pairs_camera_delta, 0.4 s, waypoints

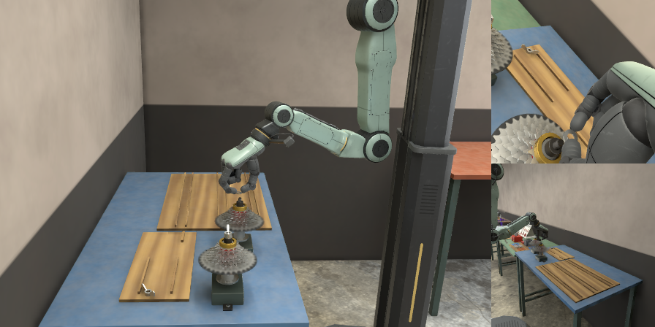R -24 87 1362, -7 95 29, -92 5 -39, 4, tips 22 39 129, 24 71 131, 8 53 80, -13 50 71. Base. Camera 678, 2 -95 -30

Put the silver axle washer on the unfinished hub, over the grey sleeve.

position x=+4 y=+8 z=+0 rotation rx=-0.1 ry=+0.0 rz=-0.4 grip=-4 thumb thumb_x=+0 thumb_y=+4 thumb_z=-1 index index_x=+1 index_y=-4 index_z=-2 middle middle_x=+0 middle_y=+0 middle_z=+1 ring ring_x=+0 ring_y=-1 ring_z=+1 | base forward=-1 left=+0 turn_left=+0.0
